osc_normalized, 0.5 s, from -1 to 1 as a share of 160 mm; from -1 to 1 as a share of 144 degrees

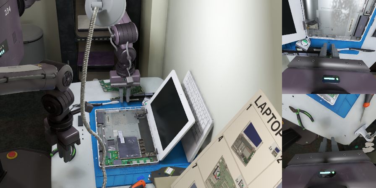R 369 -180 119, 0 0 -100, 82 -58 0, 14. L 450 229 48, 0 0 -100, -94 -34 0, 14. Base. Camera 718 -893 916, -14 79 -59, 98 21 4

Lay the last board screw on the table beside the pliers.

[0.000, 0.000, 0.000, 0.000, 0.000, 0.000, 0.75, -0.007, 0.002, -0.011, 0.000, 0.000, 0.000, 0.75, 0.000, 0.000, 0.000]
